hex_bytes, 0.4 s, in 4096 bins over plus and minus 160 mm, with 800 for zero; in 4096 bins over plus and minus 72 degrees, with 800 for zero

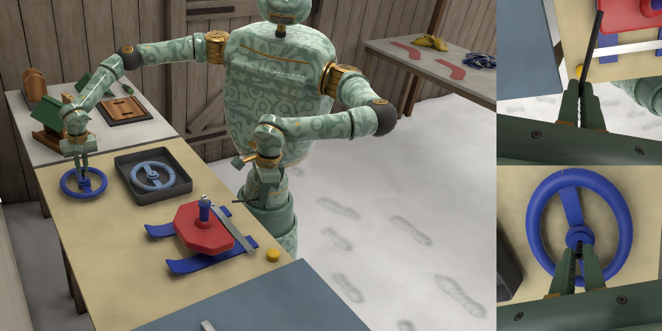R -506 912 1284, 1 100 0, -85 0 -53, 12. L 100 735 952, 0 100 0, -19 0 98, 5. Base. Camera 1788, 5 55 83, 100 -8 0

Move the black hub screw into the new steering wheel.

7F280389D7FE7F9800FFF800800800800800800FFF800800800
